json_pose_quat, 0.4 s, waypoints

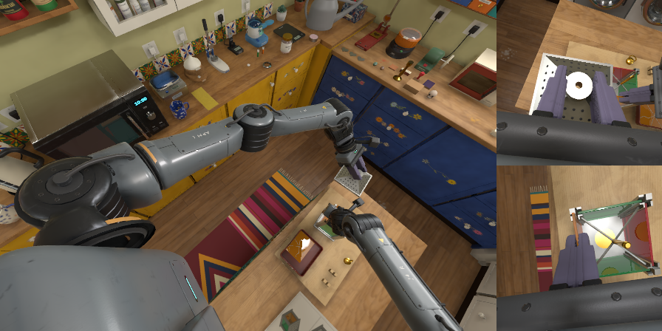R 578 -32 164, 43 10 -90, 24 -97 0, 2. L 697 29 308, 18 -74 -64, -97 -24 0, 31. Base. Camera 195 50 958, 25 35 -90, 81 -58 0
{"right": {"position": [0.578, -0.032, 0.164], "rotation": [0.026, -0.967, -0.118, -0.224], "gripper": 0.002}, "left": {"position": [0.697, 0.029, 0.308], "rotation": [0.261, 0.714, -0.559, 0.332], "gripper": 0.031}, "base": [0.000, 0.000, 0.000]}

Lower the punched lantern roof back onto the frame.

{"right": {"position": [0.578, -0.032, 0.136], "rotation": [0.027, -0.968, -0.117, -0.222], "gripper": 0.000}, "left": {"position": [0.697, 0.029, 0.309], "rotation": [0.262, 0.714, -0.559, 0.331], "gripper": 0.000}}
